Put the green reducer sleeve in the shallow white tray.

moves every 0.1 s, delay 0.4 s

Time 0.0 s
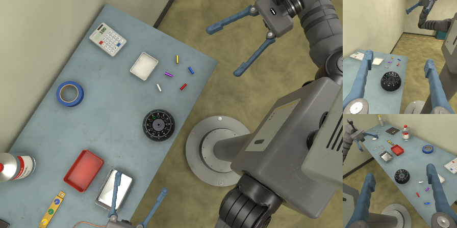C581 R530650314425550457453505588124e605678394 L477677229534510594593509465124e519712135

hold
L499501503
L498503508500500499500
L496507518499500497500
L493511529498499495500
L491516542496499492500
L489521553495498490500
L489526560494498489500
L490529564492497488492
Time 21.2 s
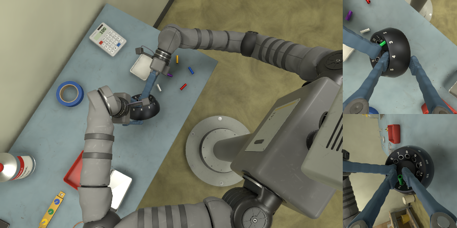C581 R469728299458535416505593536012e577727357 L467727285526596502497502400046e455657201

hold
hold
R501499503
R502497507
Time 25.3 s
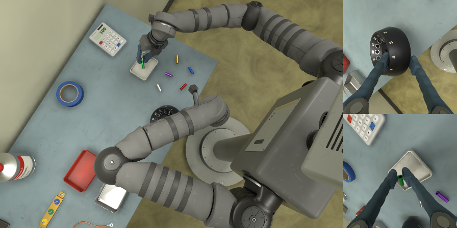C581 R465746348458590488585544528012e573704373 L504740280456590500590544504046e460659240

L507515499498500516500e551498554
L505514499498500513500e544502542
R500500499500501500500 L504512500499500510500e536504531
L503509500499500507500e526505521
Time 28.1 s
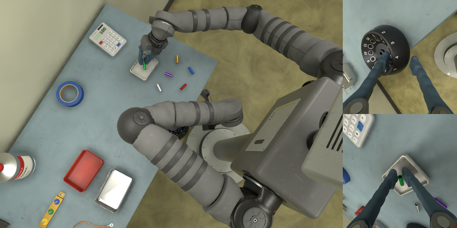C581 R466753348460590482586544526012e574707372 L512751278447585495585553508050e474656266

hold
R500500500500500500510 L500501499500499500492
R500500500500500500507
hold
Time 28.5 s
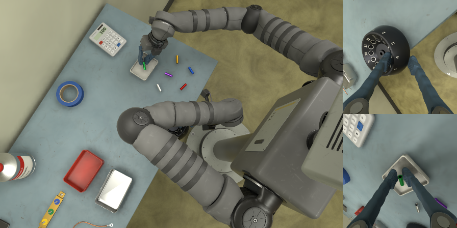C581 R466753348460590482586544526012e574707372 L512751279447585496585553507042e474656266

hold
hold
hold
hold
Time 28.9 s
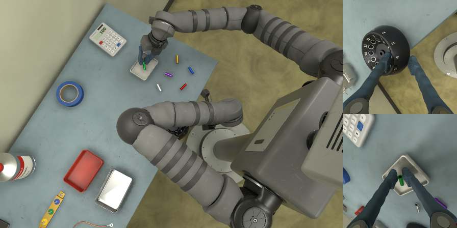C581 R466753348460590482586544526012e574707372 L512751279448585496585552508041e474656266

hold
R501493501498500502500 L497501501500495500500
R503485502497500505506 L492501503500490500500
R507473504494500509500 L487501506500484500500
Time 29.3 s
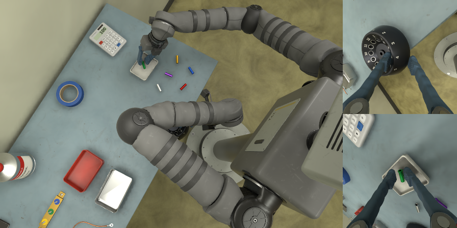C581 R466753348460590482586544526019e574707372 L512751279448585496585552508041e474656266

R512466507493500512520 L483502508500480501500
R517460511492500513500 L480502509500479501504
R522459514492500513500 L479502509500478501500
R526460517492500512500 L478502508500478501500
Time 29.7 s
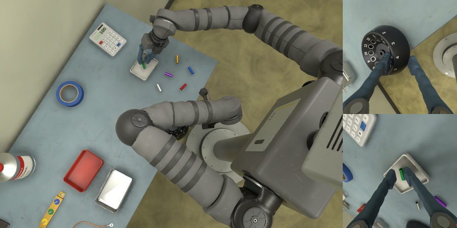C581 R466750349457588480584547526019e575707373 L511751279449585492585552512041e473656265

R529463519493499510500 L478502508500478501500
R529468519494499508500 L477502508500478501500
R526474517496499506500 L477502508500479501500
R520482513497500504500 L477502507500479501500
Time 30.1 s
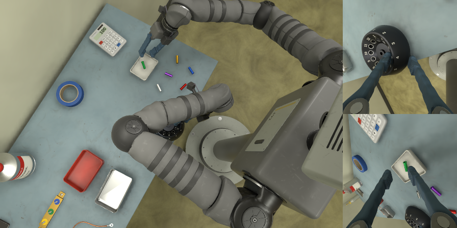C581 R472737352445579473577561521039e586709378 L505751282452586480579552532041e470658261

R514488509 L478502506500481501500
L482502505500485501500
R503497502 L486502503500489502510
hold
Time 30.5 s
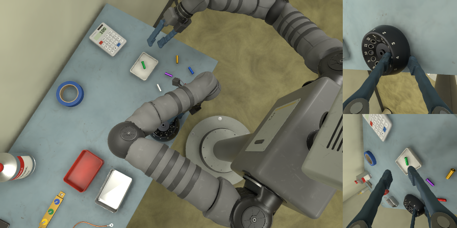C581 R481727358438572469571569517039e598710382 L499751285459586469569552550041e467660257

hold
L497502500500499501500
hold
hold
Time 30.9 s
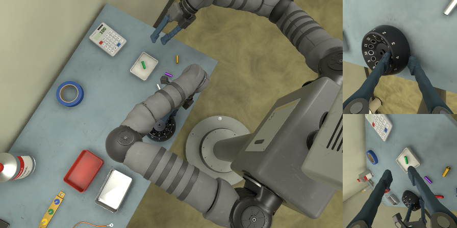C581 R484725360437571468570570516039e602709383 L494751286464585462560552561041e466661254

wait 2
L501492502
L503482504500500500508e501491501
L506469508
L510460512500500500514
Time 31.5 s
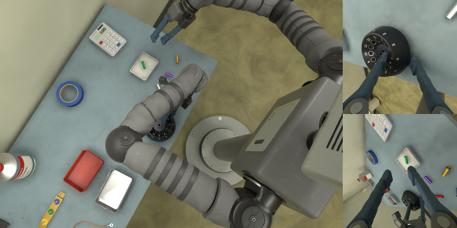C581 R484725360437571468570570516039e602709383 L493751286464585462558552562051e466661254

L514454516
L517453520
L518457521
L517463519
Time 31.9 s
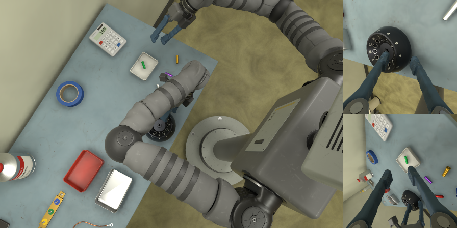C581 R484725360437571468570570516039e602709383 L494745288464585462558552562051e466659254

L514472515
L510481511
hold
hold
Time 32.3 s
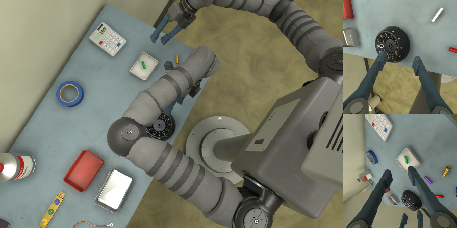C581 R484725360437571468570570516039e602709383 L499730294464585462558552562065e470649259

hold
hold
hold
L500500500
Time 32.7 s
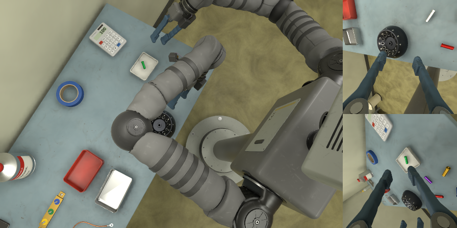C581 R484725360437571468570570516039e602709383 L502724298464585462558553562065e474643262

hold
hold
hold
hold
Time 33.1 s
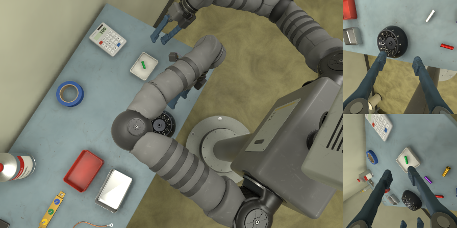C581 R484724360437571468570570516039e602709383 L502724298464585462558553562065e474643262

hold
hold
hold
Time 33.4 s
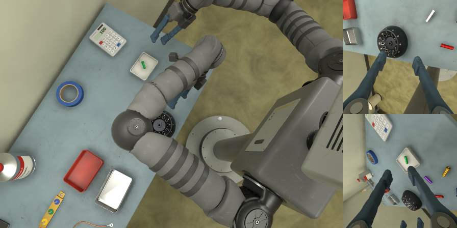C581 R484725360437571468570570516039e602709383 L503724298464585462558553562065e474643262

hold
hold
hold
hold
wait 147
done
